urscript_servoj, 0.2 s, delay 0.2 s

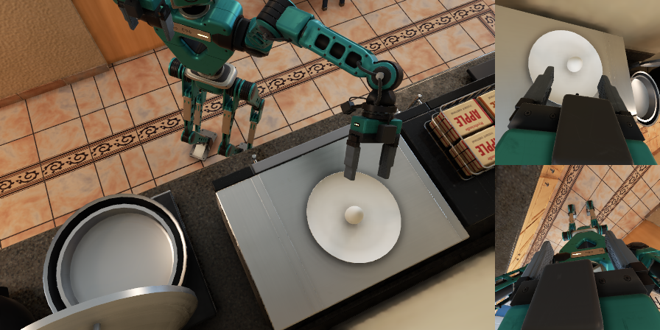R joints 163 2 -112 65 -18 110 -119, 283 13 374, 0 0 -100, 0 -100 0, 94. L joints 152 15 108 61 64 66 143, 460 631 348, 75 21 -63, 48 -83 30, 80. Torso joints 197. Camera 814 484 1072, -35 -14 -93, -36 93 0
servoj([2.8448, 0.0404, -1.9559, 1.1301, -0.3080, 1.9169, -2.0810]) # right
rq_move(0) # right
servoj([2.6600, 0.2543, 1.8937, 1.0608, 1.1252, 1.1580, 2.4897]) # left
rq_move(37) # left
set_torso([0.197])

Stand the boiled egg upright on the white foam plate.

halt
